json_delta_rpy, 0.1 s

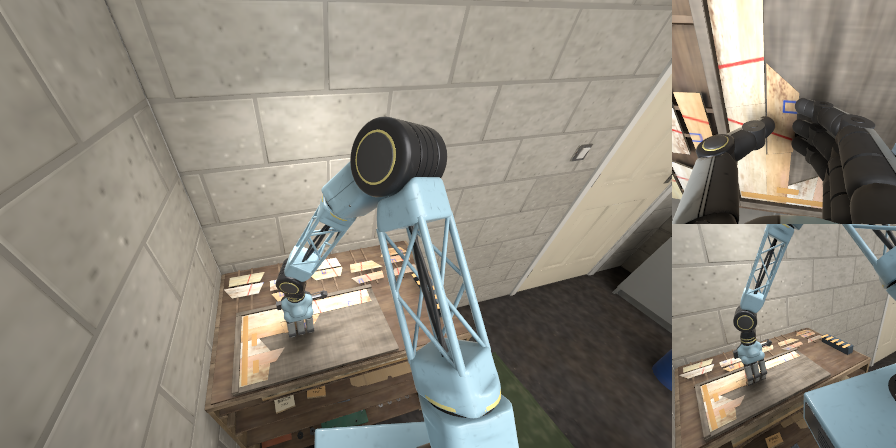R 533 303 51, 9 2 -100, -98 -20 -9, 23, tips 0 -25 176, 30 23 178, 0 22 178, -30 23 178. Base. Camera 26 199 885, 79 -4 -61, -5 -100 0

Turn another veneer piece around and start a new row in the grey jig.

{"arm": {"position": {"x": 2.1, "y": 0.9, "z": 0.0}, "grip": 0.16}}
